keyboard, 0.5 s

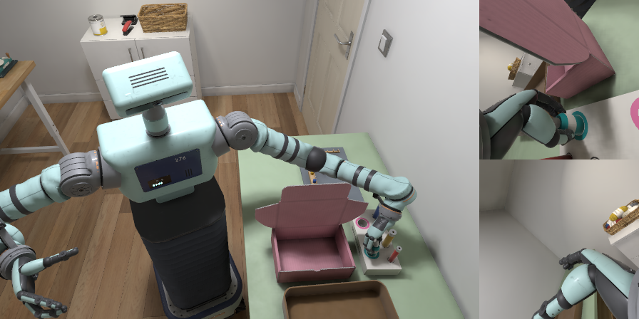R -319 535 231, 99 -10 10, 10 2 -99, 81, tips 13 -10 103, 18 89 104, 3 90 105. L 420 925 497, 17 96 -23, 79 0 61, 25, tips 13 -20 105, 20 -58 105, 5 -58 105. Base. Camera 1804, -1 72 70, 100 2 0

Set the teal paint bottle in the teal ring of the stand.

L> f14 x15
